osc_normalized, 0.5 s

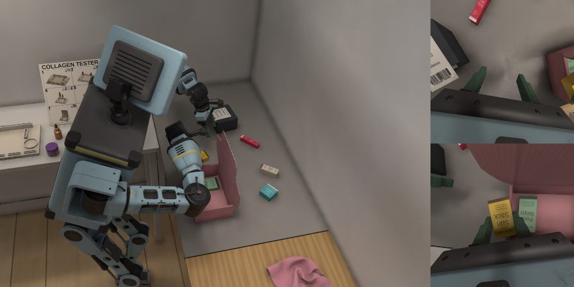R 350 171 127, 40 24 -88, 52 -85 0, 43. L 398 356 119, 32 -9 -94, -25 -97 0, 66. Base. Camera 411 -1135 1464, 1 72 -69, 100 4 5

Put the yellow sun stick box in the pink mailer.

[0.279, -0.615, -0.036, -0.024, 0.043, -0.334, 0.39, 0.000, 0.000, 0.000, 0.000, 0.000, 0.000, -0.20, 0.000, 0.000, 0.000]
